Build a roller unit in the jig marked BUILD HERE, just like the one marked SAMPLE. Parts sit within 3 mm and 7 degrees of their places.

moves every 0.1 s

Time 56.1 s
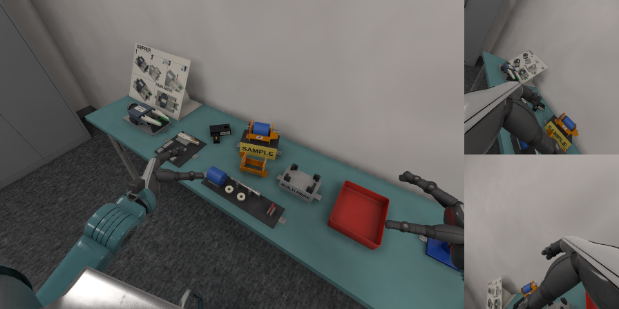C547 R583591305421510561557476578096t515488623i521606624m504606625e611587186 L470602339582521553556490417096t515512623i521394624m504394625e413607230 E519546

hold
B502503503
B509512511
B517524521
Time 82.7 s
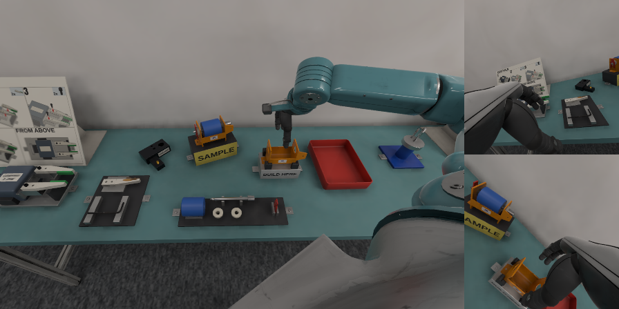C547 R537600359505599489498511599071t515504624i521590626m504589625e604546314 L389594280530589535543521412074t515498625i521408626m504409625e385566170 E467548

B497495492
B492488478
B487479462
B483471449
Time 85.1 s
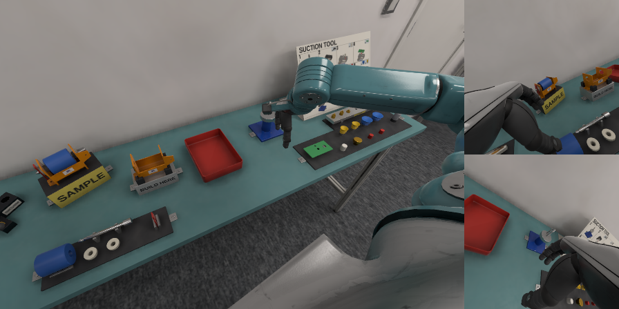C548 R536600361505599489498511599071t515504624i521590626m504589625e603547315 L387602281530589535543521412070t515495624i521410626m504410625e385570170 E467548

L499537500i500499500m500499500
L499536500m500499500
L499532500
L499524500
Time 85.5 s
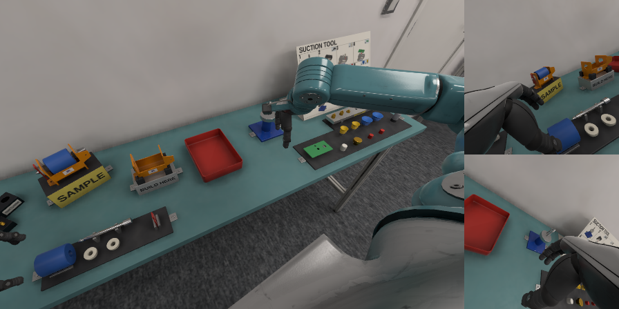C548 R534600362505599489499511599071t515504624i521590626m504589625e601547316 L385617283530589535542521412072t515496625i521409626m504409625e386576173 E467548

L499515500
L499507500
hold
hold
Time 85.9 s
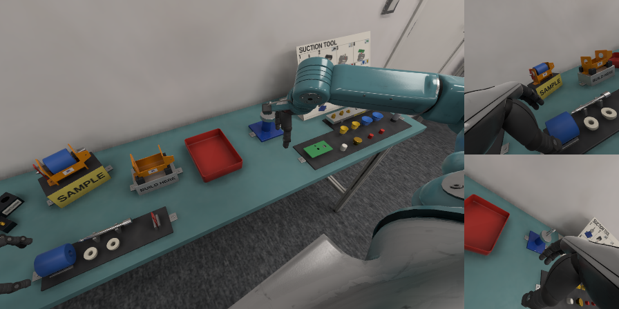C548 R534600362505599489499511599071t515504624i521590626m504589625e601547316 L385622283530589535543521412072t515496625i521409626m504409625e387578173 E467548

hold
L501503501
L503506503t500494500i500504500m500502500
L504512505t500499500i500501500
L505516507t500496500i500502500m500502500
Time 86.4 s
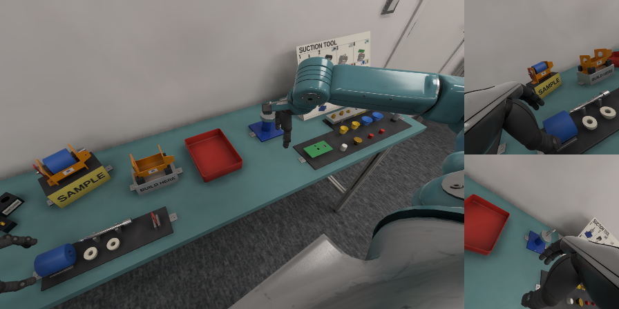C548 R534600362505599489499511599071t515504624i521590626m504589625e601547316 L386624284530589535543521412067t515493625i521411626m504411625e388580174 E467548

L506519508t500502500
L507520508
L506518507
L505514505
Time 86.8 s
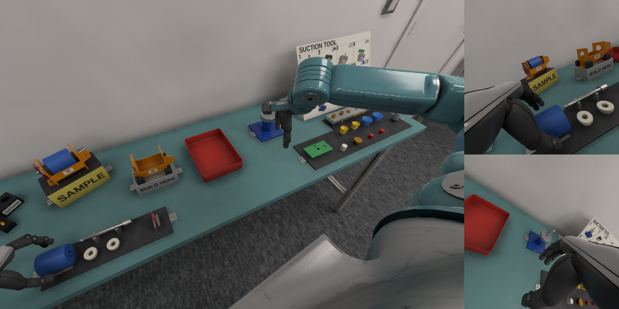C548 R534600362505599489499511599071t515504624i521590626m504589625e601547316 L388632288530589535543521412068t515495625i521412626m504412625e392586178 E467548

L503509504
L501505502
L501503501
hold
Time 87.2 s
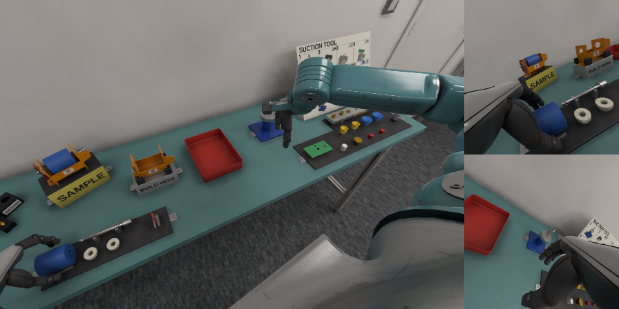C548 R534600362505599489499511599071t515504624i521590626m504589625e601547316 L389635289530589535542521412068t515495625i521412626m504412625e393588179 E467548

L500500500
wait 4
L499500500
hold
hold
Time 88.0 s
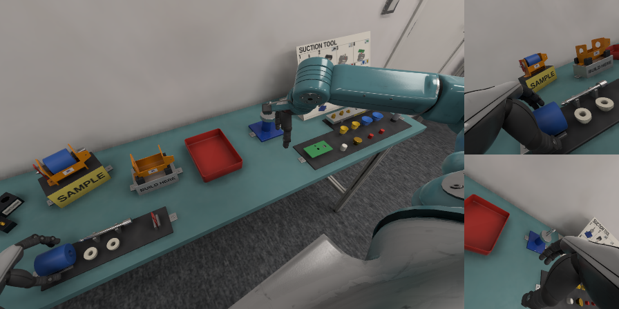C548 R534600362505599489499511599071t515504624i521590626m504589625e601547316 L389635289530589535543521412068t515495625i521412626m504412625e393588179 E467548

hold
Lt500496500i500504500m500505500
hold
Li500504500m500505500
Lt500496500i500504500m500505500
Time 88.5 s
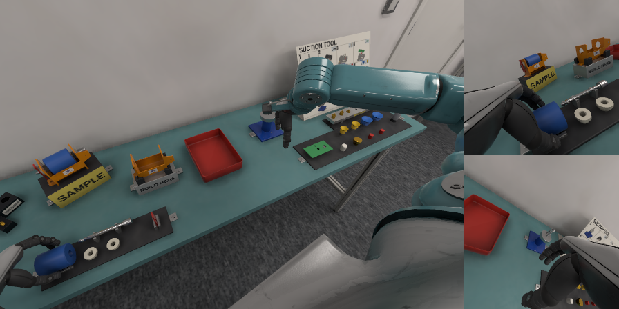C548 R534600362505599489499511599071t515504624i521590626m504589625e601547316 L389635289530589535543521412060t515491625i521416626m504417625e393588179 E467548

Li500504500m500505500
Lt500496500i500505500m500505500
Lt500496500i500505500m500505500
Lt500496500i500505500m500501500
Lt500499500i500501500
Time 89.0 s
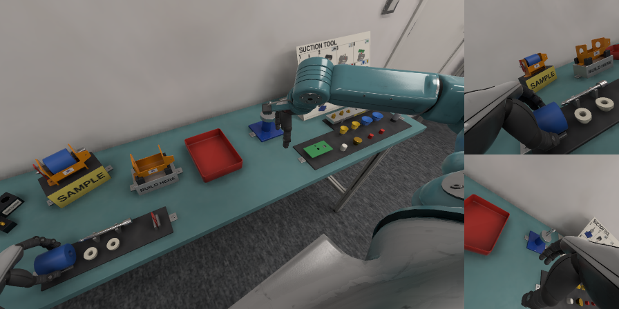C548 R534600362505599489499511599071t515504624i521590626m504589625e601547316 L389635289530589535543521412050t515487625i521423626m504422625e393588179 E467548

Lt500489499i500507499m500504499
Lt501478496i500514497m500508498
Lt502470494i500518496m500511497
hold
Lt502470493i499520496m500512497
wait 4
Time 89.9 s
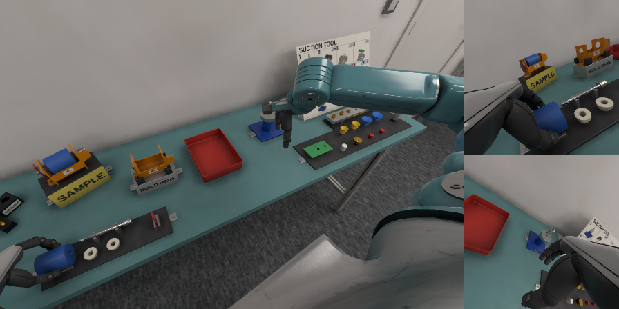C548 R534600362505599489499511599071t515504624i521590626m504589625e601547316 L389635289530589535543521412048t516486624i521423625m504423625e393588179 E467548

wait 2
L500497500
L501493501
L503485504
L506475509
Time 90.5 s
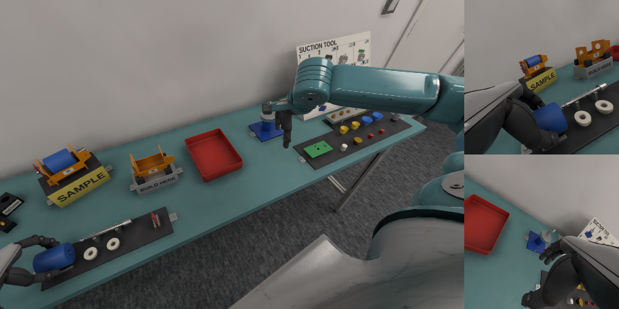C548 R534600362505599489499511599071t515504624i521590626m504589625e601547316 L389633289530589535543520412048t516486624i521424625m504423625e392588179 E467548

L511469517
L516467524
L520469531
L524473535
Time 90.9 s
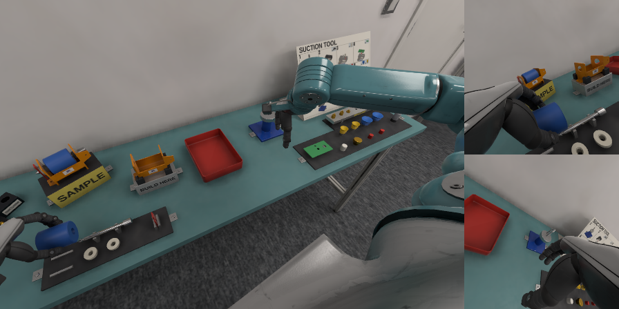C548 R534600362505599489499511599071t515504624i521590626m504589625e601547316 L396619299530589535543520412048t516486624i521424625m504423625e393591188 E467548

L526476538
L526477539
L526477539
L526477539
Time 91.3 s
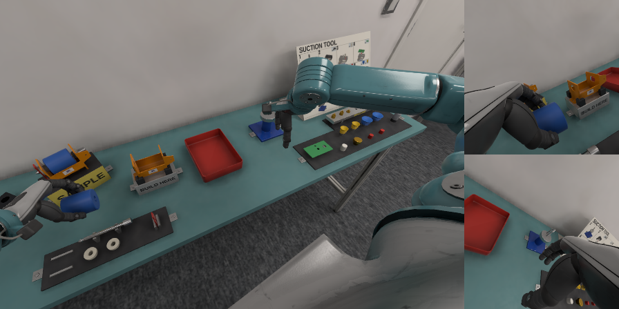C548 R534600362505599489499511599071t515504624i521590626m504589625e601547316 L407609315530589535543520412048t516486624i521424625m504423625e396595208 E467548

L526479539
L526482538
L525487537
L524492536
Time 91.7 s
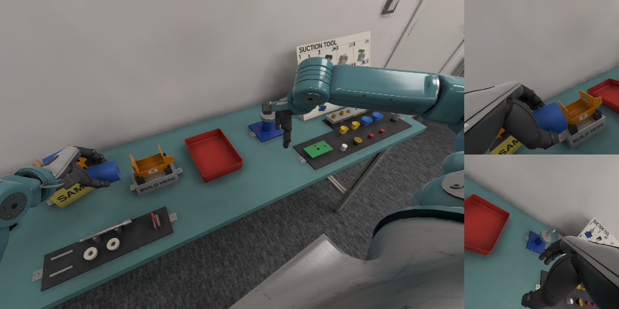C548 R534600362505599489499511599071t515504624i521590626m504589625e601547316 L418602332530589535543520412048t516486624i521424625m504423625e403594227 E467548

L524497535
L524500534e512489530
L522502532e508486527
L519502529e511488524
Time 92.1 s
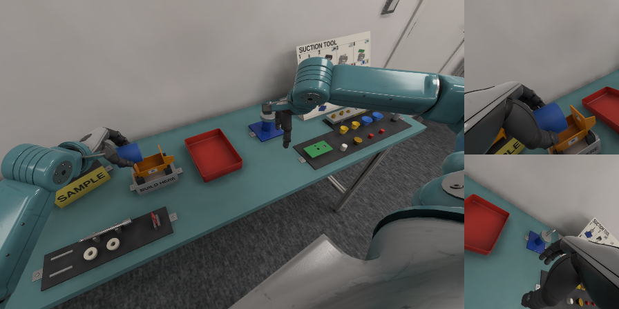C548 R536600360505599489498511599071t515504624i521590626m504589625e603547315 L430601345530589535543520412048t516486624i521424625m504423625e411589239 E467548

L516502523
L511501516
L506500509
hold
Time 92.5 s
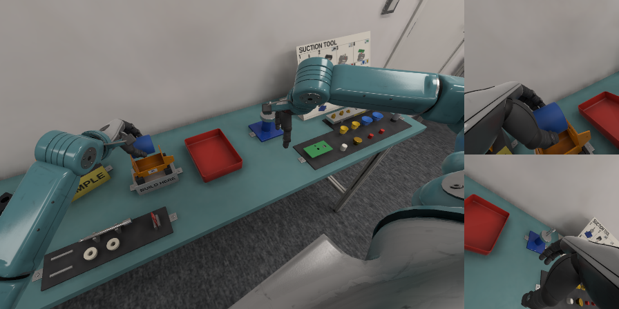C548 R536600360505599489498511599071t515504624i521590626m504589625e603547315 L435602352530589535543520412048t516486624i521424625m504423625e415586245 E467548

L500500501
L500500500
hold
L500502500
L499505500501500499500
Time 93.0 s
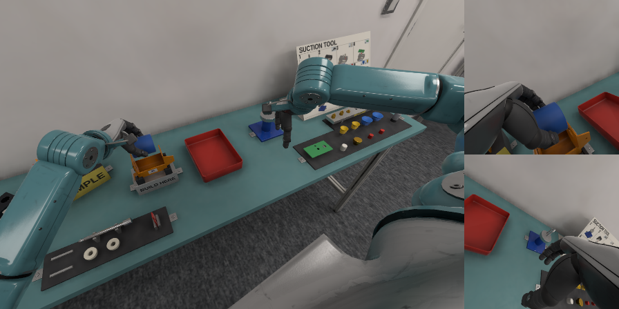C548 R536600360505599489498511599071t515504624i521590626m504589625e603547315 L435602353530589535543521412048t516486624i521424625m504423625e415586245 E467548

L499511499t501470493
L499518499500499498500
L500522500
L500525500501500499500
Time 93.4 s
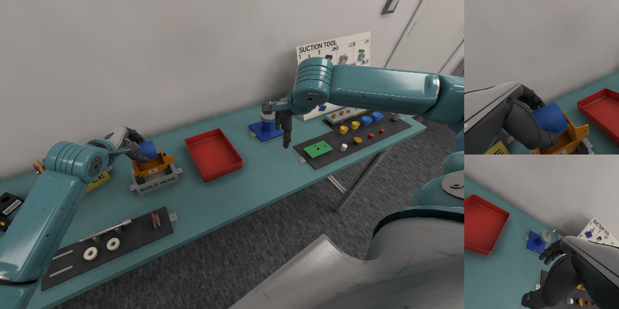C548 R534600362505599489499511599071t515504624i521590626m504589625e601547316 L434610354532588536544520412048t515486624i521424625m504423625e415589246 E467548

L500523500
L500518499
L500511500
L500507500
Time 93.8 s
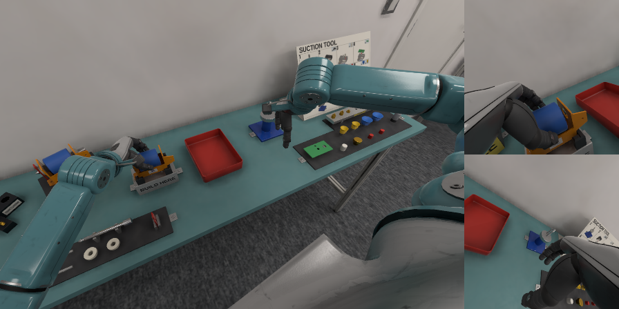C548 R534600362505599489499511599071t515504624i521590626m504589625e601547316 L434617354532587537543521412048t515486624i521424625m504423625e416592244 E467548

L500503500
hold
hold
Lt501484498i500510499m501506499
Lt500501500i500501500m500501500
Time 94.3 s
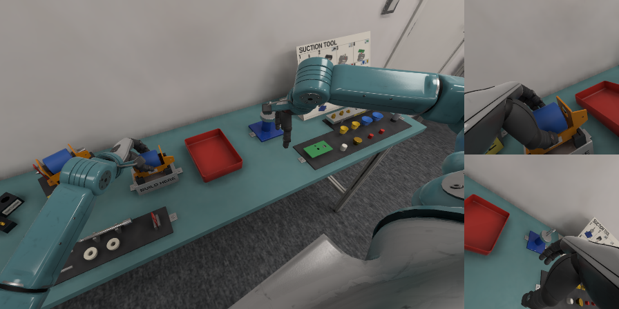C548 R534600362505599489499511599071t515504624i521590626m504589625e601547316 L434618354532587537543521412048t515486624i521423626m504423625e417592244 E467548

Li500499500m500499500
Lt500501500i500498500m500498500
Lt500501500i500498500m500498500
Lt500502500i500498500m500497500
Lt500507500i500492500m500492500
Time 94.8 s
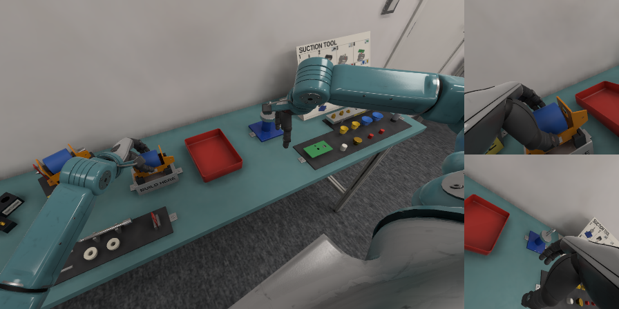C548 R534600362505599489499511599071t515504624i521590626m504589625e601547316 L434618354532587537543521412055t515490625i521421626m504420625e417592244 E467548

Lt500508500i500489500m500490500
hold
hold
Lt501500500
hold
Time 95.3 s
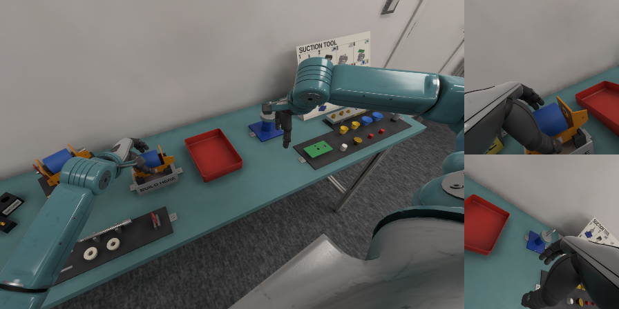C548 R534600362505599489499511599071t515504624i521590626m504589625e601547316 L434618354532587537543521412072t515497625i521410626m504410625e417592244 E467548

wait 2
L499498499
L497493497
L495486493
L492479489499501501500
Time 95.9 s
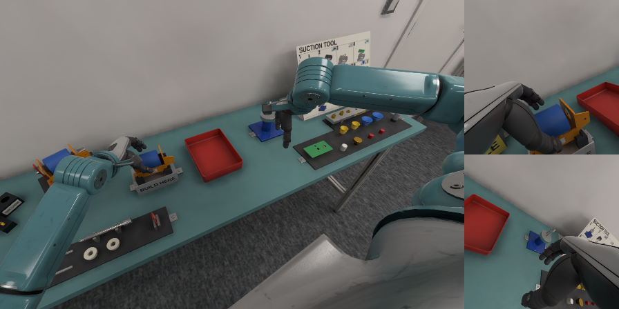C548 R536600361505599489498511599071t515504624i521590626m504589625e603547315 L434615351532587537544521413072t515497625i521410626m504410625e417591241 E467548

L491476485499502503500
L490478481499504506500
L491484477498506509500e477494487
L492491474497508511500
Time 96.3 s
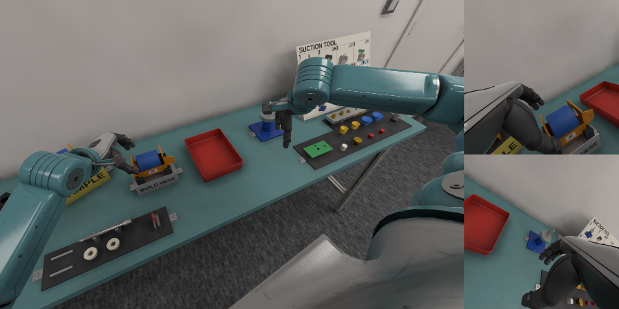C548 R536600361505599489498511599071t515504624i521590626m504589625e603547315 L429606343526590534537523410072t515497625i521410626m504410625e409589236 E467548

L492496472496510513500
L493498472496511514500
L494498473497510514500
L494498475497509512500
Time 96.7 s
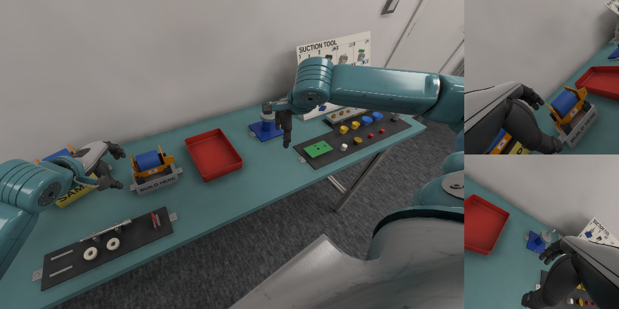C548 R534600362505599489499511599071t515504624i521590626m504589625e601547316 L424605333511596527519525405072t515497625i521410626m504410625e399588231 E467548

L495499480497507510500
L497499487498505507500
L498499493498503504500
L500499497
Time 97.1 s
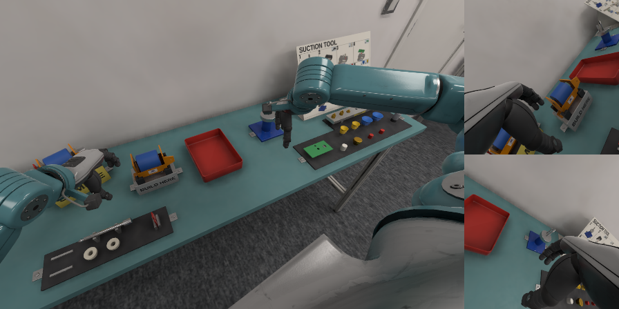C548 R535600362505599489499511599071t515504624i521590626m504589625e601547316 L423605326503597524508523403072t515497625i521410626m504410625e395586228 E467548

hold
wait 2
Li500499500m500501500
Lt499504500i498495500m500513497
Lt500509500i496490500m501534482
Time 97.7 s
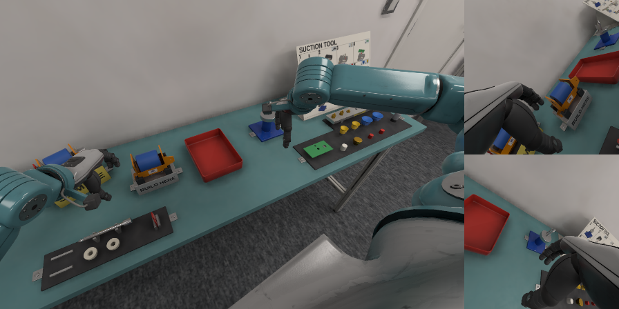C548 R534600362505599489499511599071t515504624i521590626m504589625e601547316 L423605326503597523508523403072t515498625i521408626m504414625e395586228 E467548

Lt500513499i495488499m501540463
Lt500511498i496491498m502530460
Lm501512473
hold
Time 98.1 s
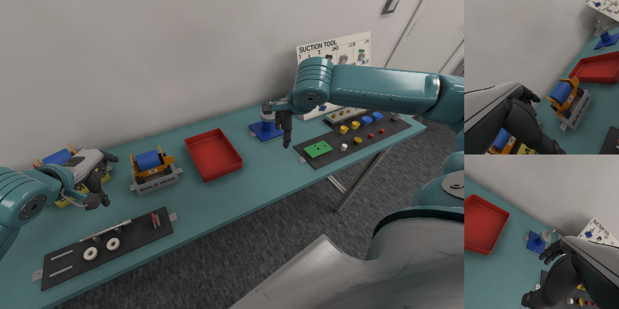C548 R534600362505599489499511599071t515504624i521590626m504589625e601547316 L423605326503597523508523403071t515511623i516395624m506456582e395586228 E467548

Lm500501494
Lm500500495
hold
hold
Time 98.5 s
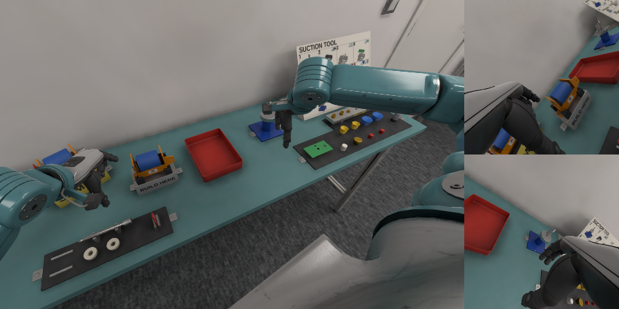C548 R534600362505599489499511599071t515504624i521590626m504589625e601547316 L423605326503597523508523403072t515512623i515394624m506456574e395586228 E467548

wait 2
L499502496500501502500t500494502i500501501
L498504492500503504500t501487502i500507502
L496506486499505507500t501484501i500512501
L495508481498507510500t500488500i500511500
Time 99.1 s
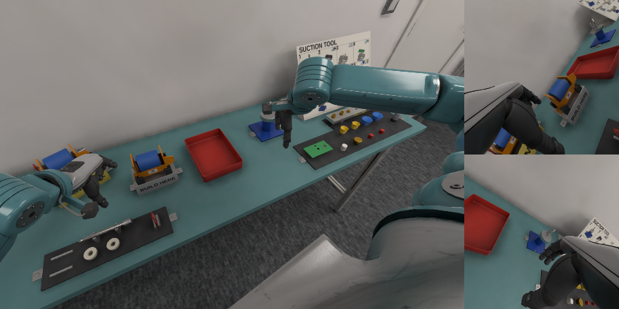C548 R536600360505599489498511599071t515504624i521590626m504589625e603547315 L423606321498597523503523403055t516500625i515403626m506456574e395585223 E467548

L494511476497508512500t500491499i500508499
L494512473496509513500t500489500i500509500
L494512472496510513500t500488500i500512500
L494513472497510514500t500495500i500512500
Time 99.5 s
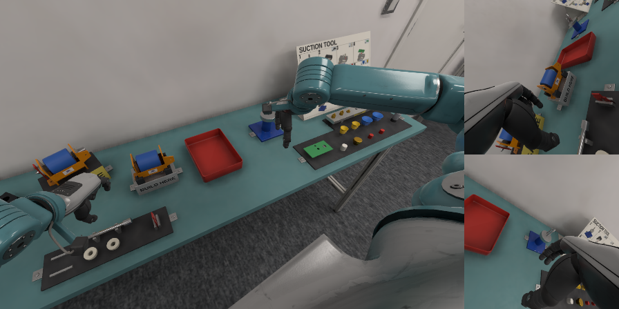C548 R534600362505599489499511599071t515504624i521590626m504589625e601547316 L418611312482596520486517403035t516486624i515417626m506456574e388584217 E467548

L494513472497510514500t500497500i500504500
L494513473496509513500t500498500i500504500
L494515475497508512500
L495518478497507510500i500505500
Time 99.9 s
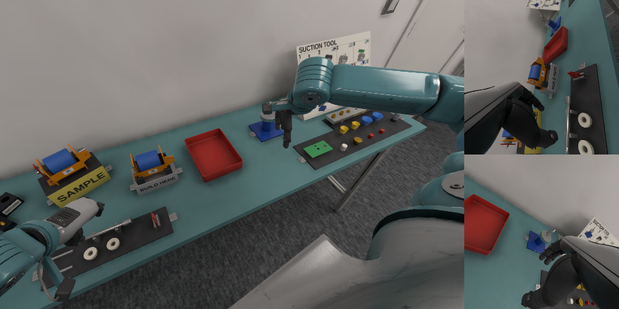C548 R534600362505599489499511599071t515504624i521590626m504589625e601547316 L415616301468593519472510405029t515483624i515423626m506456574e385582207 E467548

L496520482498506509500t501490498i501512498m500500498
L496522485498505507500t500499500i499500500m501500500
L497521488498505506500i499496500m500500501
L498519489498504505500
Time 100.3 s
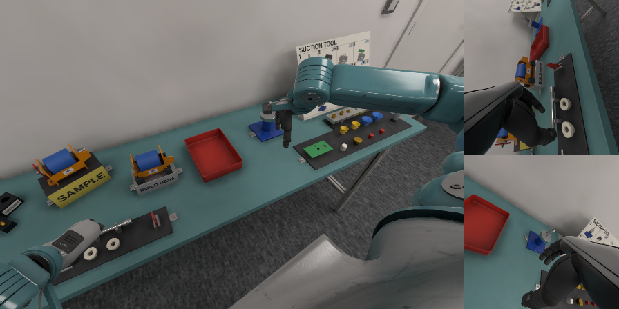C548 R534600362505599489499511599071t515504624i521590626m504589625e601547316 L413624294458589520463503407022t516479624i515428625m507457574e385582201 E467548

L498514493499503504500
L499510495
L500505498500500501500
hold
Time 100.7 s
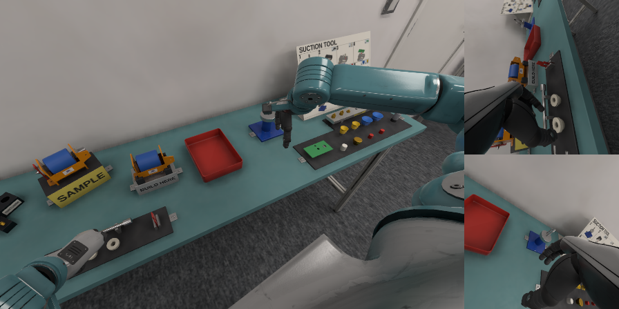C548 R534600362505599489499511599071t515504624i521590626m504589625e601547316 L412630291454587520459500409026t515481624i515425625m506457574e385583198 E467548

L500500500
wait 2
L499502500
L497504501
L495508502
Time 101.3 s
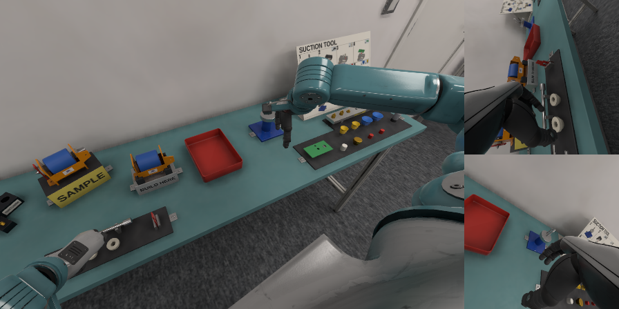C548 R534600362505599489499511599071t515504624i521590626m504589625e601547316 L412631291454587520459500409026t515481624i515425625m506457574e385583198 E467548

L494511503
L494513503
L494514503
L495512503
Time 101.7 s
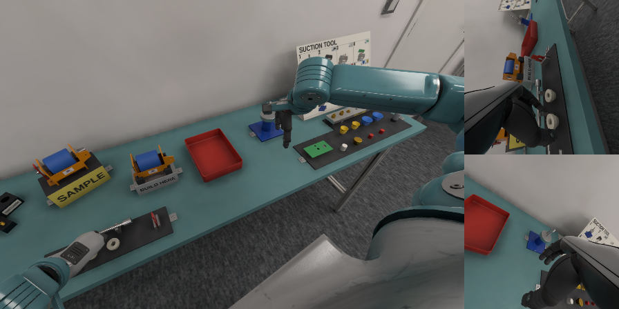C548 R534600362505599489499511599071t515504624i521590626m504589625e601547316 L409635292454587520460500409026t515482624i515425625m506457574e386584198 E467548

L496509502
L497506501
L498503501
hold
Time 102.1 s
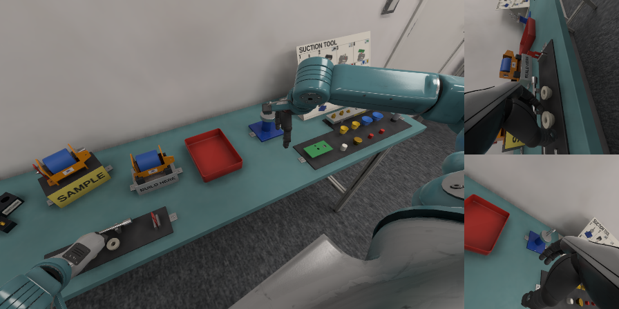C548 R534600362505599489499511599071t515504624i521590626m504589625e601547316 L408639293454587520459500409026t515482624i515425625m506457574e386585198 E467548

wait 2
Rm500499500
Rt500497501i498505500m500487497
Rt500491500i496511499m501466481
Rt500487499i495513498m502460463
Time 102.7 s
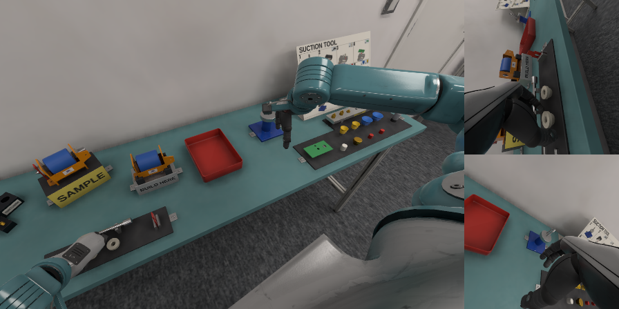C548 R534600362505599489499511599070t515502625i520593626m504580623e601547316 L408639293454587520459500409026t515482624i515425625m506457574e386585198 E467548

Rt500488498i496510498m502471460
Rt501492499m501488473
hold
Rm500499494
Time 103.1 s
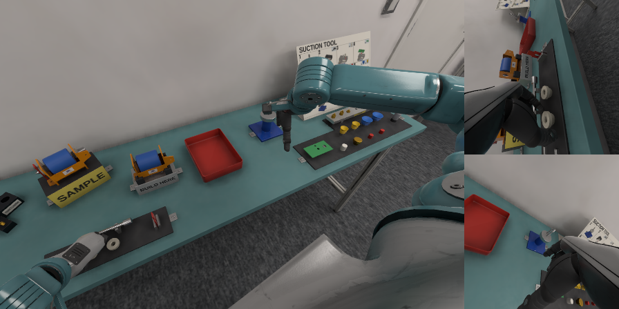C548 R534600362505599489499511599072t515487623i515606624m506543579e601547316 L408639293454587520459500409026t515482624i515425625m506457574e386585198 E467548

Rm500500496
Rt499505501i500495501 Lt500494500i500505500
Rt499511502i500490502 L500501500
Rt500515501i500488501 Li500505500
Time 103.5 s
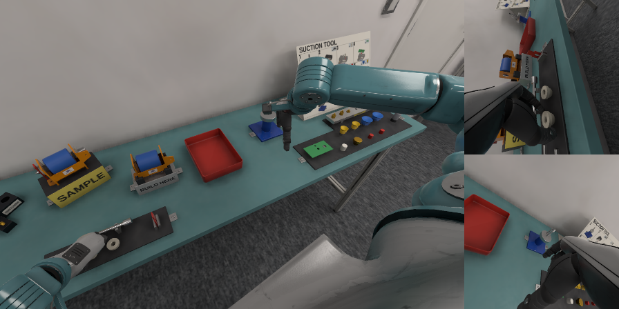C548 R534600362505599489499511599067t515491624i515602625m506543575e601547316 L408639293454587520459500409022t516479624i515427625m506457574e386585198 E467548

Rt500513500i500487500 L501501501500501500500t500496500i500505500
Rt500510500i500489500 Lt500496500i500505500
Rt500511500i500488500 Lt500496500i500505500
Rt500508500i500492500 Lt499500500i500501500
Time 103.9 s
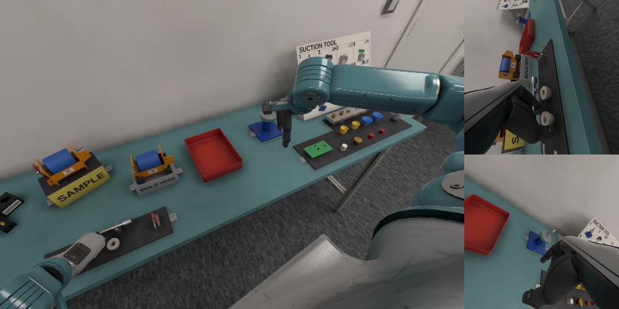C548 R534600362505599489499511599040t515509625i515584625m506543575e601547316 L408639293454587521459500409015t516474625i515432626m506457574e386585198 E467548

Ri500497500m500500499 Lt500496499i501505499m500500499
R499500500t500499500i500498500 Lt500490497i501510497m500500497
R498500499500499500500t500503500i500495500 L500499500t501487496i501513496
R492501495501497499500 L500496500m500500497e497496501
